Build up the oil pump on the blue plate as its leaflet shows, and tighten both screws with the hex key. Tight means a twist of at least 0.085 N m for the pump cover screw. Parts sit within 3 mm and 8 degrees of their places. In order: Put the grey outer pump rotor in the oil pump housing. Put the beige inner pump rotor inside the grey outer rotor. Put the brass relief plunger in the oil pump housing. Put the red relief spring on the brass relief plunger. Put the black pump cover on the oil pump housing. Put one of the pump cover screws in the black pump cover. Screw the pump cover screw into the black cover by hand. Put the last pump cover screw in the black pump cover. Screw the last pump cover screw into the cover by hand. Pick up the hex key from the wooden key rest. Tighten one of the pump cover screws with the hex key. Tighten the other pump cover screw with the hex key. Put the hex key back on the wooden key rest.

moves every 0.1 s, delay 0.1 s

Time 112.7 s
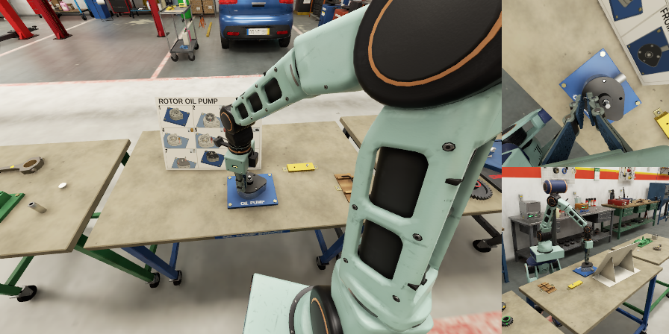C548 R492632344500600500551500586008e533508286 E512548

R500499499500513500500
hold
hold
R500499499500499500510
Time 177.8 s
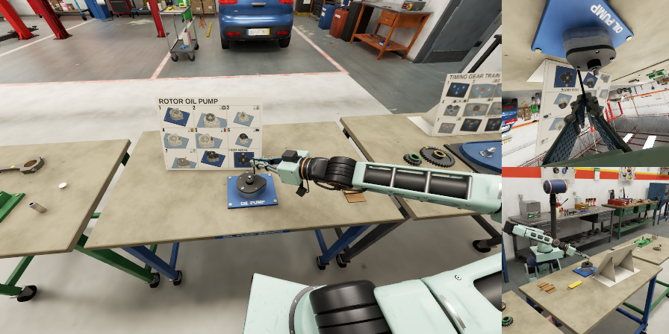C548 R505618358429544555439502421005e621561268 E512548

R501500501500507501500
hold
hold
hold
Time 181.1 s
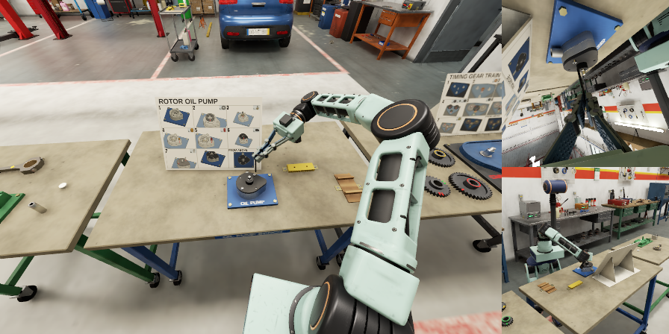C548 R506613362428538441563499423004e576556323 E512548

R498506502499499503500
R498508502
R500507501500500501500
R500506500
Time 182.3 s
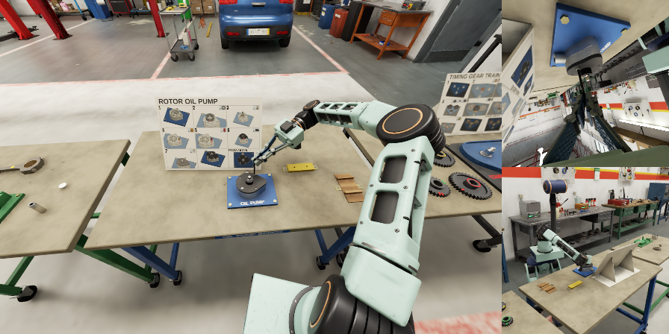C548 R506618362423535446558501418004e580557322 E512548

hold
hold
R500501499500509500500
R500501498500517500500
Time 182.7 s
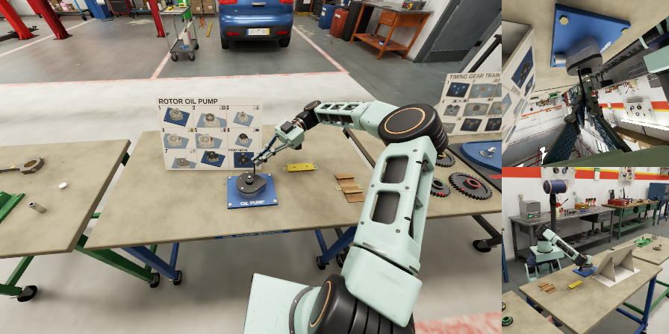C548 R506618362423535447557500418004e580557321 E512548

R501501497501520501500e521475470
R500501498500519500500
R500501498500520499500
R500501498500520500500
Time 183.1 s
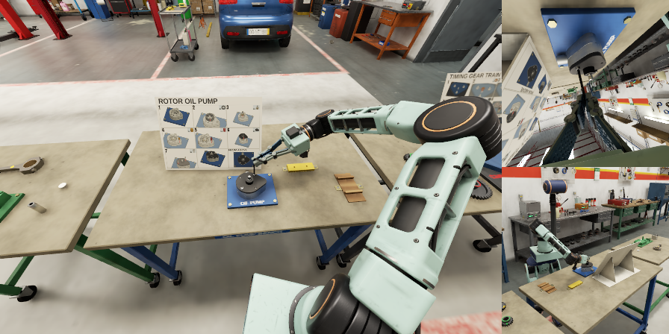C548 R506618361410535473529501404005e590545307 E512548

R500501498500519500500
R499501499500518500500
R499501499500511499500
R500501500500504499500
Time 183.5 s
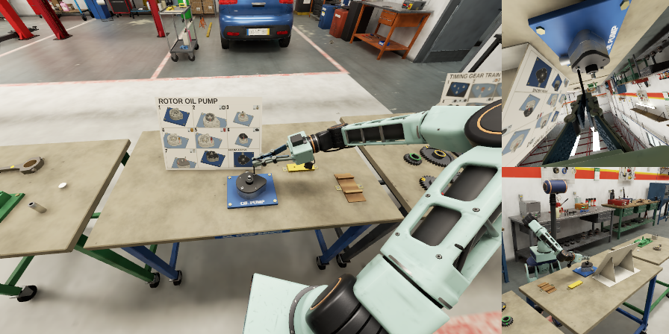C548 R506618360406534499502501400005e595539296 E512548

hold
hold
R500500500501507499500
R499500500500512500500
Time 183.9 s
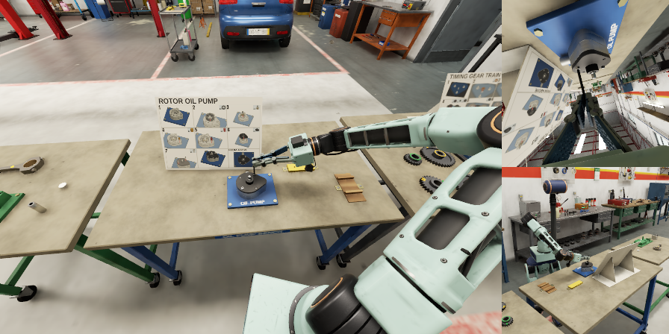C548 R506618360406535499501501400005e595539296 E512548

R499501500500514500500
R499501500500514499500
hold
hold
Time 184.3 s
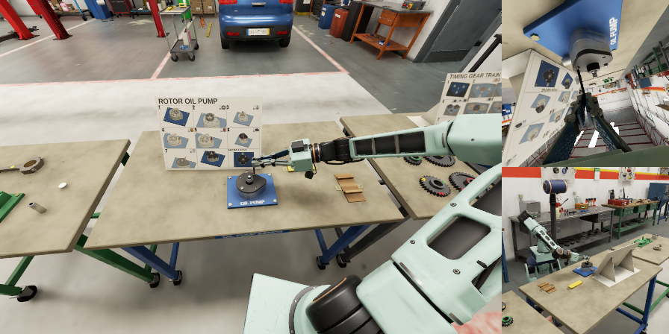C548 R506618360408534518481501402005e599536287 E512548

R500501501500501499500
hold
hold
R500500502500494499500
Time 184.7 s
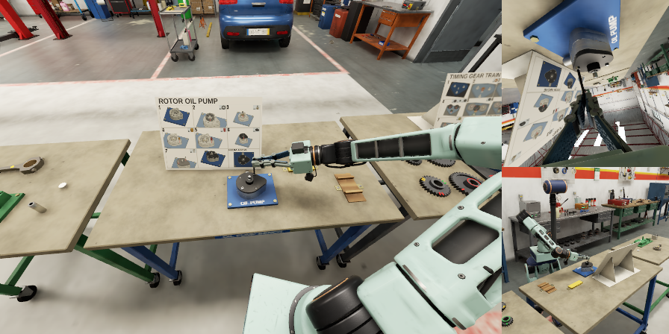C548 R506618360408535519479500402005e599535286 E512548

R500500502501489499500
R500496501501492499500
R500491500501496500500
R500482499501491500500
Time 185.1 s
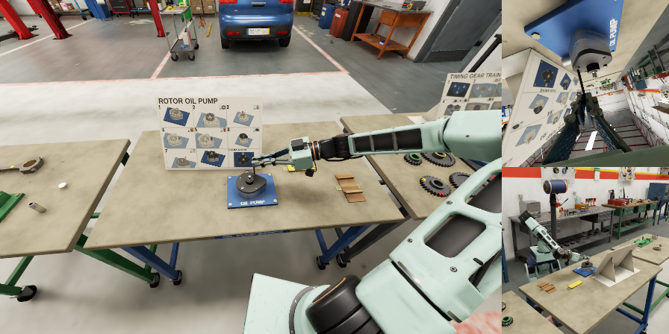C548 R506617360407535510490501401005e596535290 E512548

R498476496500481501500
R493474490499469501500
R489479483499461502500
R485494477499457502500
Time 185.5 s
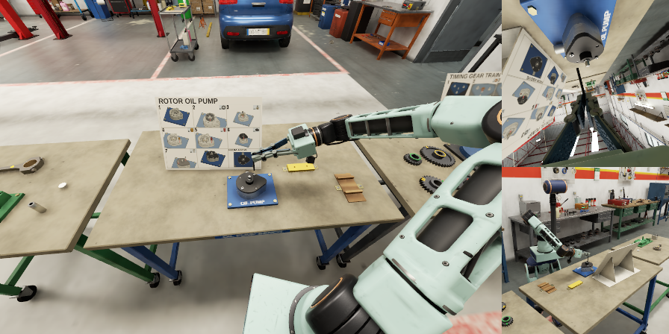C548 R504607357409534479523501403004e589539302 E512548

R484509475498457502500
R486517479498461501500
R490518484498468501500
R494515490499479501500
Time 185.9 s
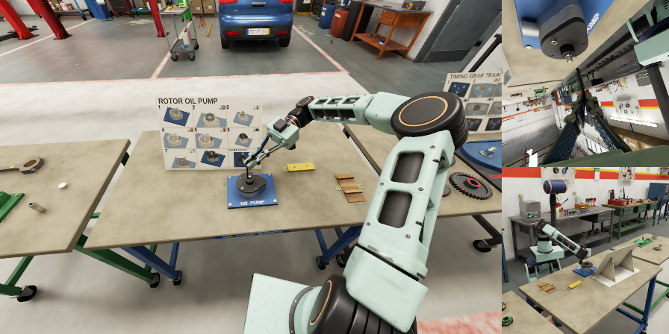C548 R498609349432532434569501428004e578551320 E512548

R497512495499489500500
hold
R500502499
hold
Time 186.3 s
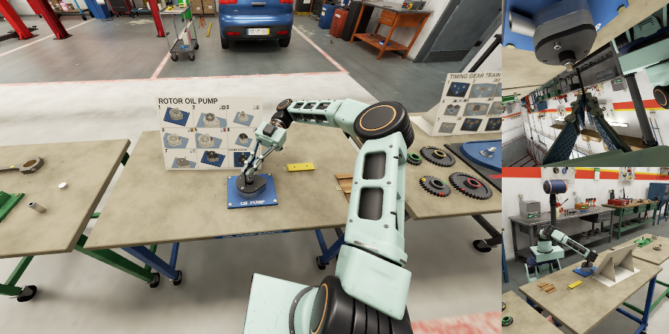C548 R497614346446530421583500444004e570559327 E512548

hold
R494504503498499501500
R490508507496498502500
R492509506
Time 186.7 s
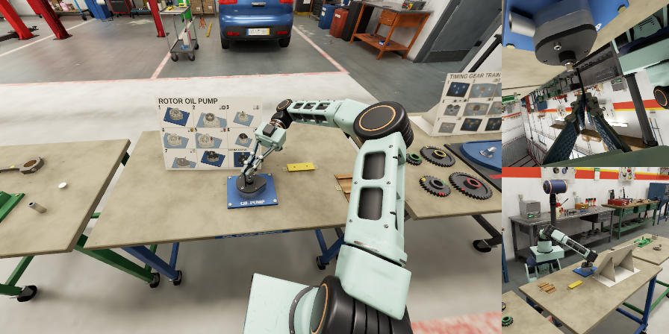C548 R495615347447529420583500444004e567563330 E512548

R497506502499501501500
R500503499500503500500
R500502499500503500500
R500502498500504500500
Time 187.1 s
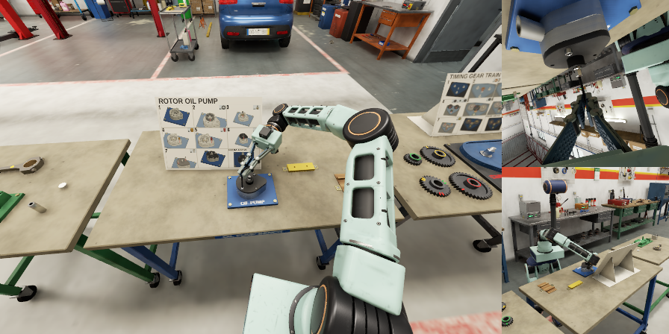C548 R494618348446526420583500444004e567564330 E512548

R500502498500504500500
R500503499500504500500
R500501501500503500500
R500500501500502500500
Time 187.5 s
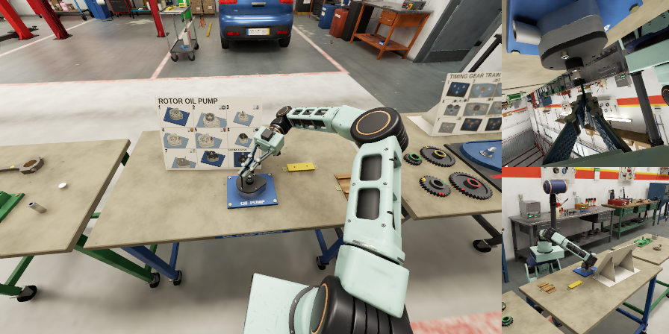C548 R494618347441526424579500438004e571563328 E512548

hold
hold
R501500499500508500500
R501500498500517500500
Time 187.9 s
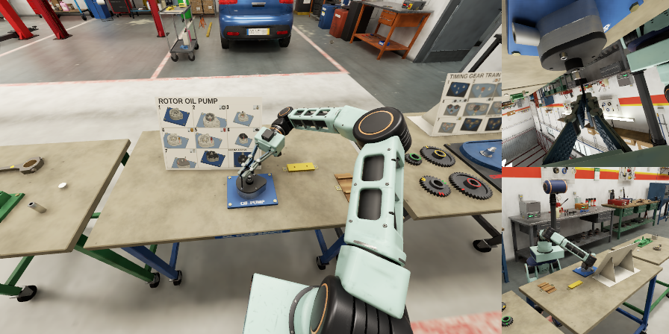C548 R494618347440526424578499438004e571563328 E512548

R502500498501520500500
R501500498500520500500
R501501498500519500500e524478473
R501500498500519500500
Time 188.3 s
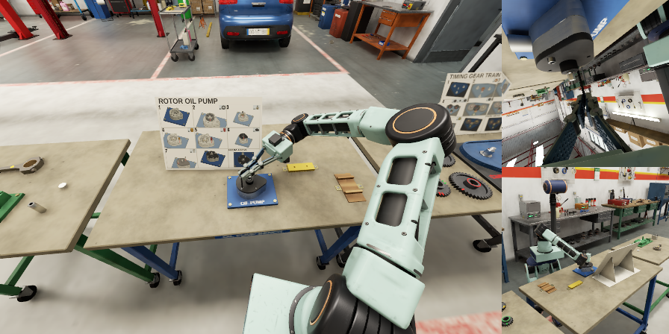C548 R494618346422526443558499419004e584555318 E512548

R500501498500519499500
R500501498500518500500
R501501499500511500500
hold
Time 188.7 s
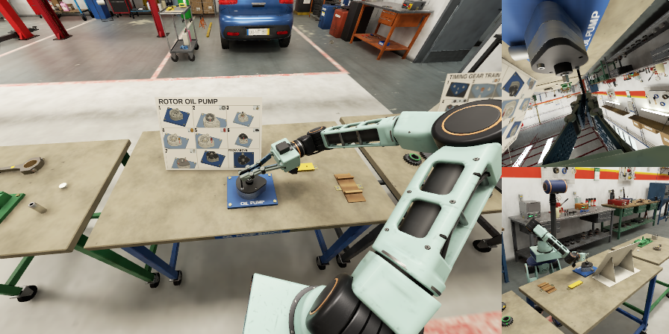C548 R495619345409526469532500405004e593547306 E512548

hold
R500501500
R500501500500501499500
R500500499500507500500
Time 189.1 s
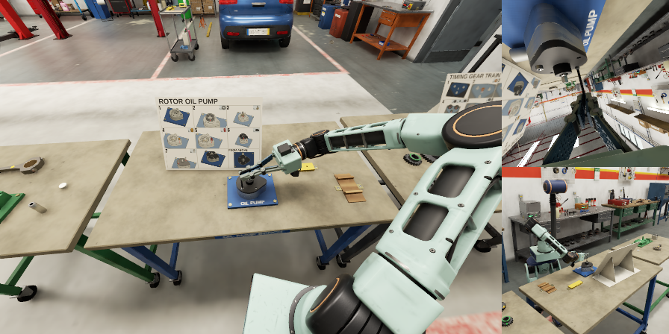C548 R495619345408526471530500405004e594547304 E512548

R500500499500514500500
R500501498500517500500
R500501499500516500500
R500501499500510500500
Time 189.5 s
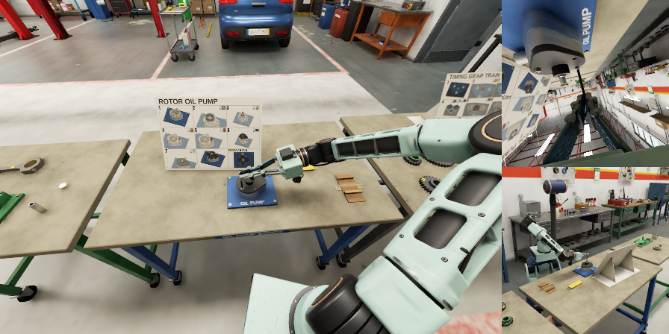C548 R495619345404526488513500401004e599544297 E512548

hold
hold
R500501501499500499510
R500501500500500499508
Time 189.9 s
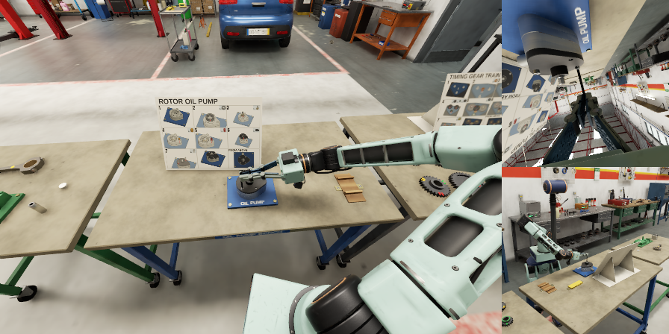C548 R495619344403526496504500400004e601543292 E512548

R499500500
hold
R500500500500499500500
R500501501500495499500
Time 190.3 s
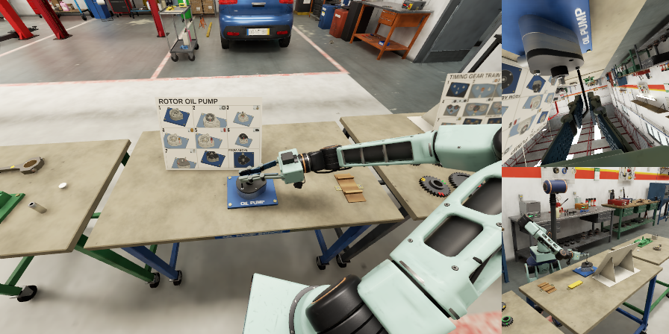C548 R495619344404527496504500400014e601542292 E512548

R500503501500490498500
R499504502500485497500
R499504502500483495500
R499505502501482494500
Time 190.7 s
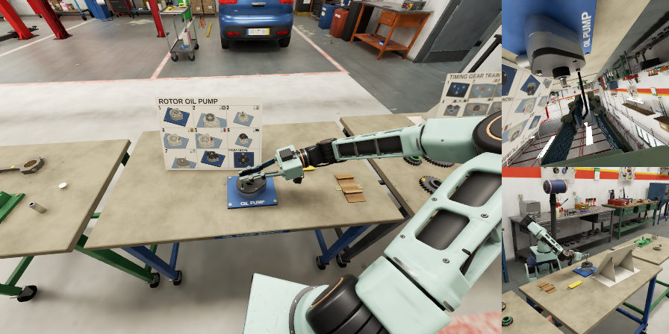C548 R495620345407530480521500402014e594543302 E512548

R499504502502482494500
R499503502503482494500
R499502502503483494500
R499501501503483493500
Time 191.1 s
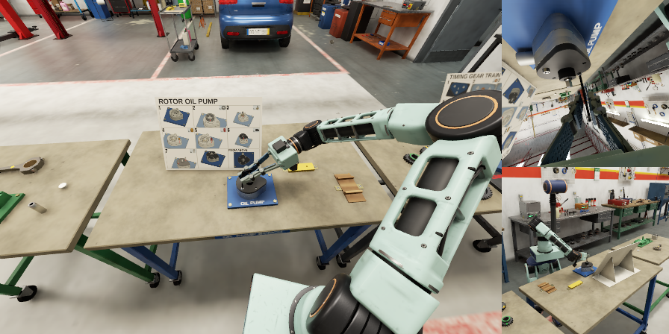C548 R495622346418539457546500411014e584545312 E512548

R499501502504482493500
R498500502505482494500
R497499502505483494500
R498498501506483494500
